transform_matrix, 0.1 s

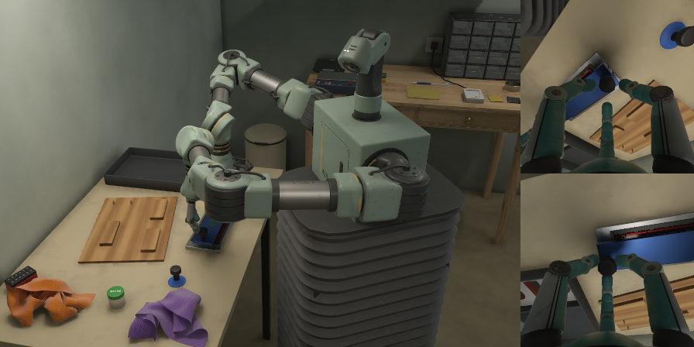R 326 -292 65, 0 0 -100, 93 36 0, 27, tips 0 -22 147, 18 11 147, -20 11 147. L 417 -137 91, 0 0 -100, 65 76 0, 40, tips 0 28 147, 24 -14 146, -24 -14 146. Base. Camera 601 1049 915, -25 -83 -49, -96 29 -2
right matrix: -0.359 0.933 0.005 0.326 0.933 0.359 -0.004 -0.292 -0.005 0.003 -1.000 0.065; gripper: 0.027; thumb: 0.000 -0.022 0.147; index: 0.018 0.011 0.147; middle: -0.020 0.011 0.147
left matrix: -0.761 0.649 -0.002 0.417 0.649 0.761 0.001 -0.137 0.002 -0.001 -1.000 0.091; gripper: 0.040; thumb: 0.000 0.028 0.147; index: 0.024 -0.014 0.146; middle: -0.024 -0.014 0.146
base: 0.000 0.000 0.000

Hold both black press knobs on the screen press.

right matrix: -0.478 0.878 -0.002 0.326 0.878 0.478 -0.002 -0.292 -0.001 -0.002 -1.000 0.065; gripper: 0.012; thumb: 0.000 -0.021 0.147; middle: -0.015 0.008 0.147
left matrix: -0.761 0.649 -0.002 0.417 0.649 0.761 0.001 -0.137 0.002 0.000 -1.000 0.091; thumb: 0.000 0.028 0.146
